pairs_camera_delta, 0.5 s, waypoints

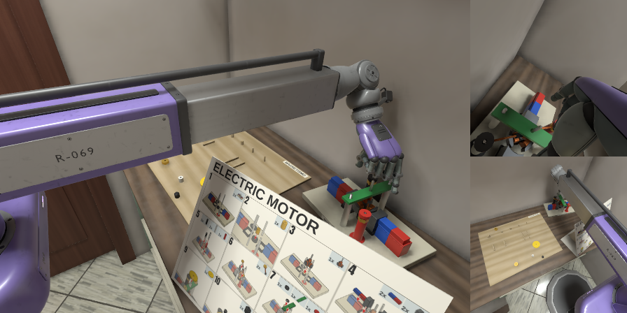R 334 45 654, 3 80 60, 36 55 -76, 63, tips 15 -7 123, 17 102 119, 6 40 96, -9 31 78, -18 32 70. Base. Camera 584, -3 -82 -57

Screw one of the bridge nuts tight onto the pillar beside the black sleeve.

position x=-17 y=-4 z=+7 rotation rx=-0.1 ry=-1.3 rz=-0.8 grip=-5 thumb thumb_x=+1 thumb_y=+3 thumb_z=-1 index index_x=-1 index_y=-4 index_z=+1 middle middle_x=+0 middle_y=-3 middle_z=-9 ring ring_x=+0 ring_y=+0 ring_z=-1 little little_x=+0 little_y=+0 little_z=+0 | base forward=+0 left=+0 turn_left=+0.0
